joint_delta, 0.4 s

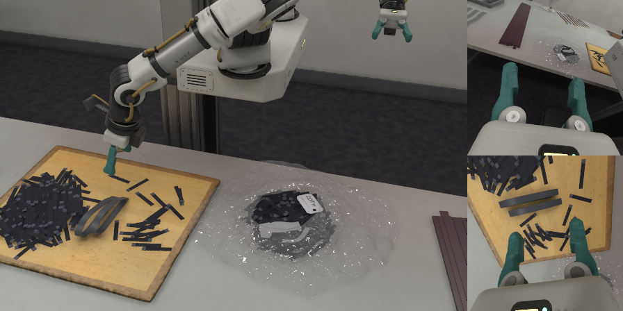R joints 55 53 -68 119 -130 -43 30, -130 -499 171, -28 6 -96, 0 100 6, 64. L joints 50 38 31 123 -122 -71 -149, 392 110 261, 8 -97 -23, -100 -8 1, 72. Torso joints 666. Camera 370 -1316 838, -23 78 -58, 96 28 0

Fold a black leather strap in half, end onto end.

R454475456536477486505500 L500499500500500500500500
